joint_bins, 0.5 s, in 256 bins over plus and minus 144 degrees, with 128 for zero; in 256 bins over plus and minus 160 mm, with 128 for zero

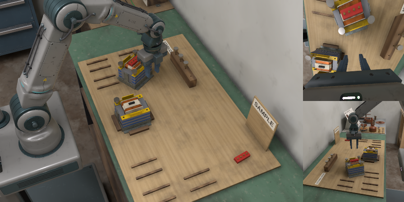R joints -3 24 9 105 -4 52 89, 536 84 150, 0 0 -100, 97 26 0, 34. Torso joints 457. Base. Camera 143 -849 1138, 25 61 -76, 92 -39 -1

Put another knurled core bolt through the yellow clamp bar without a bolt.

130 146 137 99 119 141 85 80 128 128 128 128
